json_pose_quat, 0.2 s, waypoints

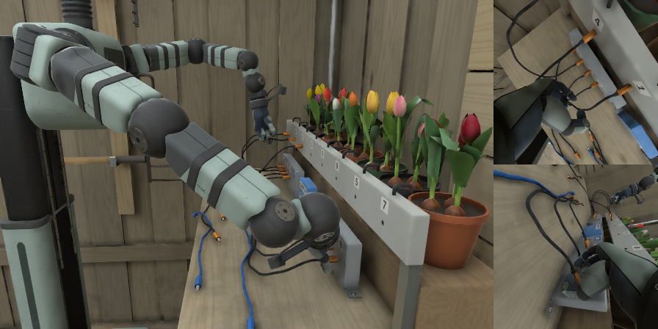R 586 -314 846, 40 15 -90, -3 99 15, 11, tips 15 22 90, 15 55 91, 6 37 55, -8 35 49. L 554 220 984, 30 -70 -65, 9 -66 75, 12, tips 14 -22 90, 14 -57 91, 6 -37 63, -8 -34 55. Base. Camera 405 -891 1198, 5 96 -26, 100 -6 -1
{"right": {"position": [0.586, -0.314, 0.846], "rotation": [0.204, 0.000, 0.976, 0.077], "gripper": 0.011, "thumb": [0.015, 0.022, 0.090], "index": [0.015, 0.055, 0.091], "middle": [0.006, 0.037, 0.055], "ring": [-0.008, 0.035, 0.049]}, "left": {"position": [0.554, 0.220, 0.984], "rotation": [0.400, 0.903, 0.104, 0.118], "gripper": 0.012, "thumb": [0.014, -0.022, 0.090], "index": [0.014, -0.057, 0.091], "middle": [0.006, -0.037, 0.063], "ring": [-0.008, -0.034, 0.055]}, "base": [0.000, 0.000, 0.000]}

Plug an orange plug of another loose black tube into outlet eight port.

{"right": {"position": [0.585, -0.314, 0.845], "rotation": [0.210, 0.002, 0.975, 0.076], "thumb": [0.014, 0.023, 0.090], "index": [0.014, 0.056, 0.091], "middle": [0.006, 0.037, 0.060], "ring": [-0.008, 0.033, 0.054]}, "left": {"position": [0.554, 0.220, 0.983], "rotation": [0.401, 0.902, 0.103, 0.119], "gripper": 0.013, "index": [0.014, -0.058, 0.091]}}
